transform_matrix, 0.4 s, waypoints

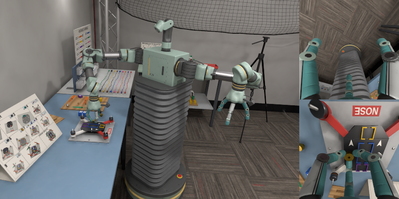R 479 -203 62, 1 0 -100, 98 17 1, 21, tips 0 -19 147, 16 9 147, -16 9 148. L 204 579 304, 0 0 -100, 99 15 0, 142, tips 0 82 147, 71 -41 147, -71 -41 147. Base. Camera 1245 873 810, -71 -57 -41, -65 76 6
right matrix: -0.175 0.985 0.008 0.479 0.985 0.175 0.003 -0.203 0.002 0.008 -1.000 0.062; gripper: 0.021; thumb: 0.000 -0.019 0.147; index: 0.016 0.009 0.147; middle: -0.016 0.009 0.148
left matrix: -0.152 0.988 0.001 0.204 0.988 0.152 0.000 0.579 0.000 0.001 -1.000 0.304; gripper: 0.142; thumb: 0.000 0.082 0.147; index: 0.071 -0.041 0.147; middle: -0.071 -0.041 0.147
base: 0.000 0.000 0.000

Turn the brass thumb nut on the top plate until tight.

right matrix: 0.240 0.971 0.006 0.479 0.971 -0.240 -0.001 -0.203 0.000 0.006 -1.000 0.061; gripper: 0.002; thumb: 0.000 0.005 0.134; index: -0.011 -0.006 0.128; middle: 0.012 -0.007 0.127
left matrix: -0.151 0.988 0.001 0.204 0.988 0.151 0.000 0.579 0.000 0.001 -1.000 0.304
